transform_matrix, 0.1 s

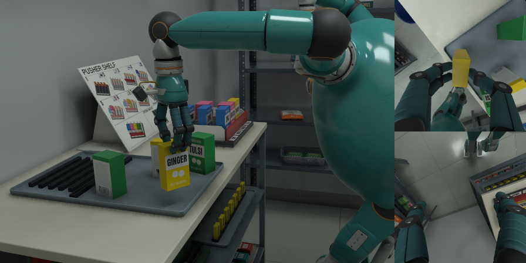R 310 -206 247, 0 -1 -100, 0 100 -1, 126, tips 0 -75 146, 12 74 147, -12 74 147. L 197 651 144, 0 1 -100, 96 -27 0, 25, tips 0 22 145, 12 -20 146, -12 -21 146. Base. Camera -387 1252 400, 63 -73 -27, -77 -64 -4
right matrix: -1.000 -0.002 0.005 0.310 -0.002 1.000 -0.006 -0.206 -0.005 -0.006 -1.000 0.247; gripper: 0.126; thumb: 0.000 -0.075 0.146; index: 0.012 0.074 0.147; middle: -0.012 0.074 0.147
left matrix: 0.274 0.962 0.002 0.197 0.962 -0.274 0.010 0.651 0.010 -0.001 -1.000 0.144; gripper: 0.025; thumb: 0.000 0.022 0.145; index: 0.012 -0.020 0.146; middle: -0.012 -0.021 0.146
base: 0.000 0.000 0.000

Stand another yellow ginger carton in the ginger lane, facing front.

right matrix: -1.000 -0.002 0.005 0.310 -0.002 1.000 -0.005 -0.206 -0.005 -0.005 -1.000 0.247
left matrix: 0.239 0.971 0.003 0.214 0.971 -0.239 0.015 0.622 0.015 -0.001 -1.000 0.200; gripper: 0.011; thumb: 0.000 0.012 0.141; index: 0.012 -0.012 0.144; middle: -0.012 -0.013 0.144
